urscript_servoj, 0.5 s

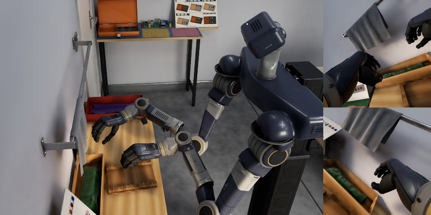R joints -26 34 58 89 40 -69 -61, 630 -179 177, 54 36 -76, 71 28 64, 22, tips 15 28 124, 21 66 125, 4 65 126, -13 66 121, -27 67 110. L joints 7 34 -76 99 -42 -87 80, 521 -23 177, 65 1 -76, -74 -18 -65, 23, tips 15 -28 124, 21 -66 126, 4 -66 125, -12 -66 121, -28 -68 109. Torso joints 593. Base. Camera 523 944 1057, -12 -83 -54, -99 13 1
servoj([-0.4496, 0.6017, 1.0076, 1.5448, 0.6898, -1.2105, -1.0656]) # right
rq_move(195) # right
set_thumb([0.015, 0.028, 0.124]) # right
set_index([0.021, 0.066, 0.125]) # right
set_middle([0.004, 0.065, 0.126]) # right
set_ring([-0.013, 0.066, 0.121]) # right
set_little([-0.027, 0.067, 0.110]) # right
servoj([0.1167, 0.5949, -1.3179, 1.7318, -0.7333, -1.5143, 1.3889]) # left
rq_move(194) # left
set_thumb([0.015, -0.028, 0.124]) # left
set_index([0.021, -0.066, 0.126]) # left
set_middle([0.004, -0.066, 0.125]) # left
set_ring([-0.012, -0.066, 0.121]) # left
set_little([-0.028, -0.068, 0.109]) # left
set_torso([0.593])
set_base([0.000, 0.000, 0.0000])

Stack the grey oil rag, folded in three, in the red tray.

servoj([-0.4498, 0.6007, 1.0077, 1.5467, 0.6906, -1.2112, -1.0658]) # right
set_middle([0.004, 0.066, 0.126]) # right
set_ring([-0.013, 0.065, 0.121]) # right
set_little([-0.027, 0.068, 0.110]) # right
servoj([0.1157, 0.5945, -1.3181, 1.7327, -0.7342, -1.5160, 1.3886]) # left
rq_move(193) # left
set_index([0.021, -0.067, 0.125]) # left
set_base([0.007, 0.020, -0.0166])
